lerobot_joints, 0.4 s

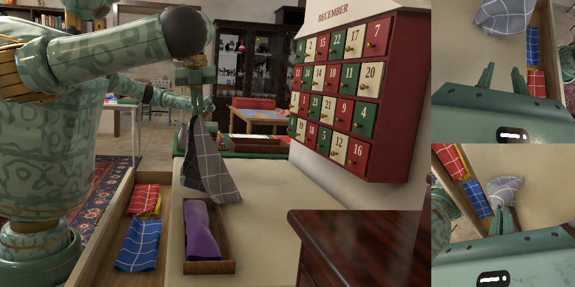R joints 120 17 -85 105 139 -115 44, 471 -12 1019, 13 2 -99, 99 -12 12, 3. L joints 73 62 -70 102 138 -74 -49, 506 200 849, -6 -72 -69, -100 9 -1, 38. Torso joints 225. Base. Camera 414 -885 1118, 12 97 -21, 99 -11 6
{"right_j1.pos": 120.3, "right_j2.pos": 16.6, "right_j3.pos": -84.5, "right_j4.pos": 104.9, "right_j5.pos": 138.6, "right_j6.pos": -115.4, "right_j7.pos": 44.2, "right_grip.pos": 3, "left_j1.pos": 73.3, "left_j2.pos": 61.9, "left_j3.pos": -69.7, "left_j4.pos": 101.8, "left_j5.pos": 138.2, "left_j6.pos": -74.4, "left_j7.pos": -48.6, "left_grip.pos": 34, "t1.pos": 224.5, "forward.pos": 0.0, "left.pos": 0.0, "turn_left.pos": 0.0}

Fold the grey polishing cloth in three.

{"right_j1.pos": 126.9, "right_j2.pos": 14.9, "right_j3.pos": -83.0, "right_j4.pos": 99.2, "right_j5.pos": 146.0, "right_j6.pos": -121.1, "right_j7.pos": 39.7, "right_grip.pos": 5, "left_j1.pos": 64.9, "left_j2.pos": 63.8, "left_j3.pos": -64.8, "left_j4.pos": 103.6, "left_j5.pos": 146.8, "left_j6.pos": -66.1, "left_j7.pos": -58.8, "left_grip.pos": 34, "t1.pos": 225.0, "forward.pos": 0.0, "left.pos": 0.0, "turn_left.pos": 0.0}
